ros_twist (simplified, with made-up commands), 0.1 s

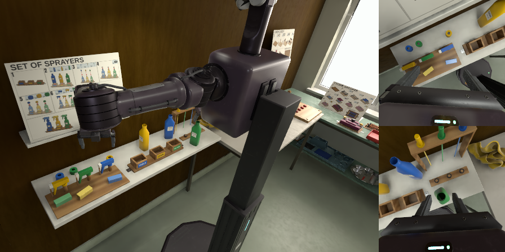R 389 -222 995, 39 -11 -91, -29 -96 0, 52. L 423 397 1050, 23 -13 -96, -50 -87 0, 110. Base. Camera -351 731 1691, 55 -65 -53, -70 -70 13

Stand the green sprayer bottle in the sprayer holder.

right_twist: {linear: {x: 0.009, y: -0.004, z: -0.045}, angular: {x: 0.00, y: 0.00, z: 0.00}}
right_gripper: {position: 0.052}
left_twist: {linear: {x: 0.000, y: 0.000, z: 0.000}, angular: {x: 0.00, y: 0.00, z: 0.00}}
left_gripper: {position: 0.110}
cmd_vel: {linear: {x: 0.000, y: 0.000}, angular: {z: 0.00}}
